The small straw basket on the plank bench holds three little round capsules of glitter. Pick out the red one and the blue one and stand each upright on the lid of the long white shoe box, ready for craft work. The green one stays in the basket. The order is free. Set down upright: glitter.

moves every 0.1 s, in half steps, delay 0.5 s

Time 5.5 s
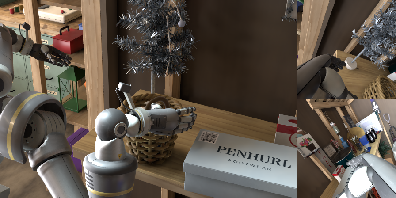C528 R517634489526527593596500473081t513490603i518589604m503590605r489590602l476588586e474701440 L424658615581538455465471411080t513510603i518411604m503411605r489410602l476412586e314679615

hold
R498494498 L500490498
R497478494502500500500e508484503 L497472494502500500500e511494490
R497460492e515468504 L497454494e513484478
R497450492502500498500e517456504 L497446494502500498500e513470474
R500450498e521452505 L500452498e513470478
R503456508498500500500e526454511 L503462506e515474480
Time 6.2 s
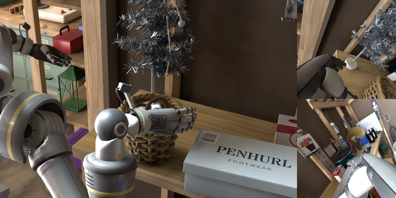C528 R517634489526527593596500473081t513490603i518589604m503590605r489590602l476588586e474700440 L424657615581538455465471411080t513510603i518411604m503411605r489410602l476412586e315679616

R505466509498500502500e521462517 L503472510498500502500e513478480
R503482506498500502500e511480523 L503488506e509488479
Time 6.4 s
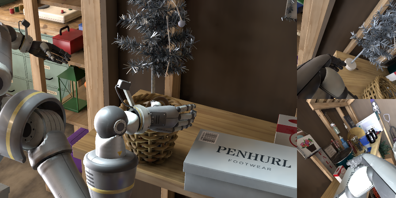C528 R517629489526526593596500473081t513490603i518589604m503590605r489590602l476588586e476697440 L424651615581538456465472411080t513510603i518411604m503411605r489410602l476412586e316677614

R501496504e507494519 L502500502498500500500e506502487
Re505502509
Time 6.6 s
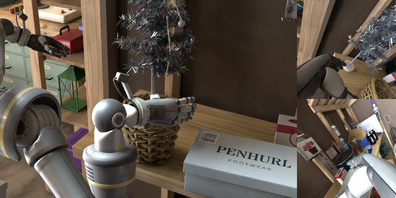C528 R517622488526526593596499473081t513490603i518589604m503590605r489590602l476588586e478692441 L424645614581538456464472411080t513510603i518411604m503411605r489410602l476412586e318673611

hold
hold
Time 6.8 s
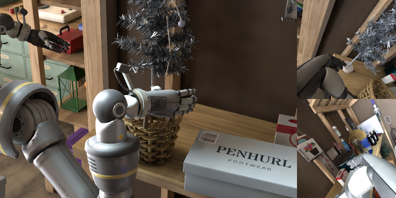C528 R517620489526526593596500473081t513490603i518589604m503590605r489590602l476588586e481688443 L424642615581538456465472411080t513510603i518411604m503411605r489410602l476412586e319671609

hold
Rm500499500
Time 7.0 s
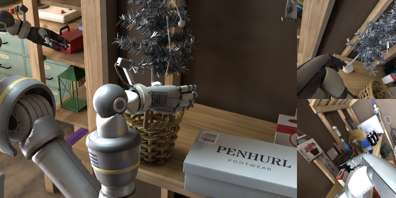C528 R517619489526527593596500473081t513490603i518589604m503590605r489590602l476588586e481687445 L424643615581538455465471411080t513510603i518411604m503411605r489410602l476412586e320671607

Ri498500500m500484499r500491501l500498501
Ri496500500m500463488r500464495l502480506
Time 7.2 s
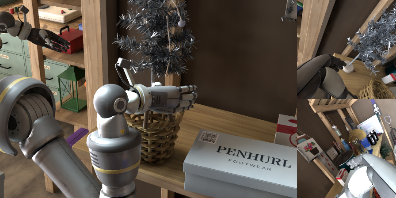C528 R517620490526527593596500473081t513490603i518589604m503590605r489590602l476588586e482687445 L425643616581538455465470411080t513510603i518411604m503411605r489410602l476412586e320671608

Ri496500500m501452468r502446473l505455497
Ri497500500m502464463r502456456l506448473
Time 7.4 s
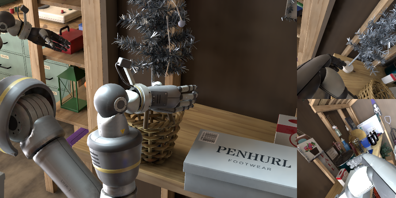C528 R517619489526527593596500473081t513490603i518589604m503590605r489590602l476588586e482687445 L424642615581538455465471411080t513510603i518411604m503411605r489410602l476412586e320671608

Rm502483472l504466460
Rm501496488
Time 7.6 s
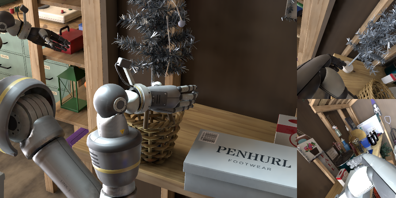C528 R517619490526527593596500473081t513490603i517589604m503580605r489585603l476586587e482687445 L425643615581538455465471411080t513510603i518411604m503411605r489410602l476412586e320671608

Rm500499494l500500487
Rm500500496r500500498l501500498
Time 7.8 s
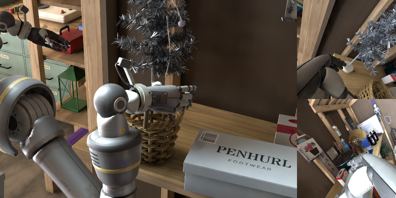C528 R517619489526527593596500473069t513490603i514589604m504553593r489554597l478567591e482687445 L424642615581538455465471411080t513510603i518411604m503411605r489410602l476412586e320671608

R500498502r500500498l500500498
R501496510498498498500
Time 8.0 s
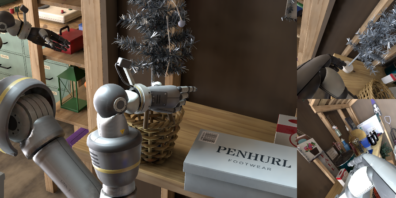C528 R517619489526527593596500473061t513490603i513589604m505537567r491533561l482532559e482687445 L425643615581538455465471411080t513510603i518411604m503411605r489410602l476412586e320671608

R501490522496494499500r500500498
R501484536492490499500
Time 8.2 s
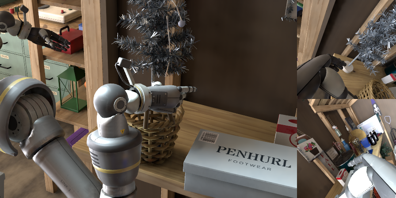C528 R517619489526527593596500473061t513489603i513589604m505537565r491533559l482532552e482687445 L424642615581538455465471411080t513510603i518411604m503411605r489410602l476412586e320671608

R501478550490486497500
R501476566488482498500r500500499
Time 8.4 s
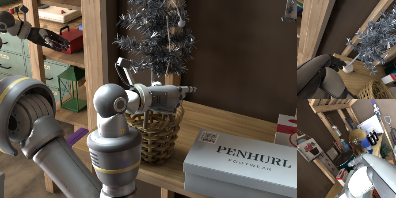C528 R517619490526527593596500473061t513489603i513589604m505537563r491533558l482532551e482687445 L424643615581538455465471411080t513510603i518411604m503411605r489410602l476412586e320671608

R499476581484478498500
R495480594480476499500e534430495
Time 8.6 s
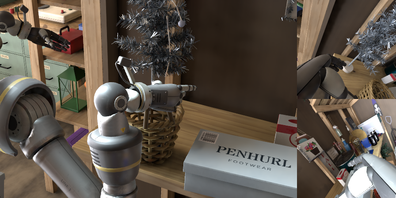C528 R517618493523529593597499476061t513489603i513589604m505537563r491533557l482532550e483685445 L424642615581538455465471411080t513510603i518411604m503411605r489410602l476412586e320671608

R491486606478474501500
R484494615474472502500
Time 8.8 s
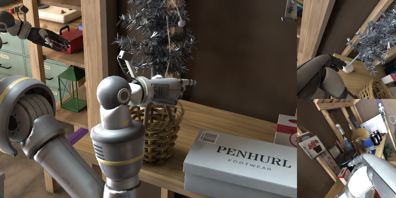C528 R517616499518533593598497482061t513489603i513589604m505537563r491533557l482532550e486681444 L424642615581538455465471411080t513510603i518411604m503411605r489410602l476412586e320671608

R481506622472474504500
R477520626468476504500
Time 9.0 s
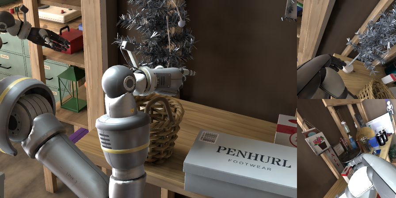C528 R517613508510539591599496491061t513489603i513589604m505537563r491533556l482532550e489675444 L425642615581538455465471411080t513510603i518411604m503411605r489410602l476412586e320671608

R475536625467476507500
R471552621465478509500
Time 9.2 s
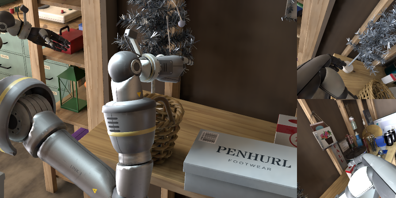C528 R516612517504545589600496498061t513489603i513589604m505537563r491533556l482532550e493666444 L424642615581538455465471411080t513510603i518411604m503411605r489410602l476412586e320671607

R471564613463482507500
R472576603461486508500
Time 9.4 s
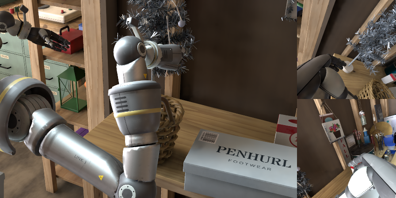C528 R513613530494554584600497509061t513489603i513589604m505537563r491533556l482532550e497656446 L425643615581538455465471411080t513510603i518411604m503411605r489410602l476412586e320671607

R474586590461490508500
R478592576462494505500e504414568
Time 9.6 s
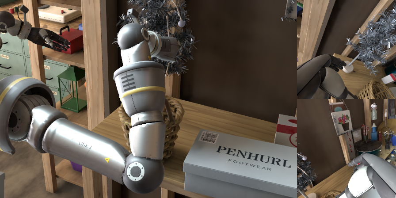C528 R510617543486564575598501518061t513489603i513589604m505537563r491533556l482532550e501645449 L424643615581538455465471411080t513510603i518411604m503411605r489410602l476412586e320671607

R484594561464498503500e496416569
R491592548466500503500e492426570
